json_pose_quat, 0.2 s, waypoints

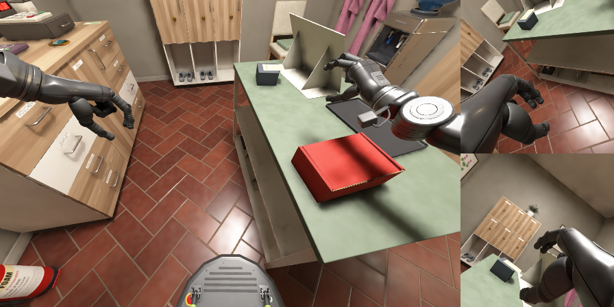R 621 -295 214, 77 26 -58, 55 19 82, 72, tips 15 3 125, 24 90 126, 6 91 125, -10 40 66, -21 39 60. L 440 272 192, -5 -9 -99, -87 50 0, 31, tips 15 -24 124, 23 -70 125, 6 -70 125, -10 -40 66, -21 -39 60. Base. Head 0 41. Camera 168 4 443, 62 0 -78, 1 -100 0
{"right": {"position": [0.621, -0.295, 0.214], "rotation": [0.269, 0.518, 0.721, 0.373], "gripper": 0.072, "thumb": [0.015, 0.003, 0.125], "index": [0.024, 0.090, 0.126], "middle": [0.006, 0.091, 0.125], "ring": [-0.010, 0.040, 0.066], "little": [-0.021, 0.039, 0.060]}, "left": {"position": [0.440, 0.272, 0.192], "rotation": [0.045, 0.499, -0.865, 0.027], "gripper": 0.031, "thumb": [0.015, -0.024, 0.124], "index": [0.023, -0.070, 0.125], "middle": [0.006, -0.070, 0.125], "ring": [-0.010, -0.040, 0.066], "little": [-0.021, -0.039, 0.060]}, "base": [0.000, 0.000, 0.000], "head": [0.005, 0.716]}

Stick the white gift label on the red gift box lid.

{"right": {"position": [0.621, -0.296, 0.214], "rotation": [0.270, 0.518, 0.720, 0.376], "thumb": [0.016, 0.004, 0.124], "index": [0.024, 0.091, 0.126], "ring": [-0.010, 0.040, 0.065], "little": [-0.021, 0.039, 0.059]}, "left": {"position": [0.440, 0.271, 0.193], "rotation": [0.044, 0.498, -0.865, 0.027], "index": [0.024, -0.069, 0.126], "ring": [-0.010, -0.040, 0.067], "little": [-0.021, -0.039, 0.059]}, "base": [0.047, 0.045, -0.036], "head": [0.003, 0.717]}
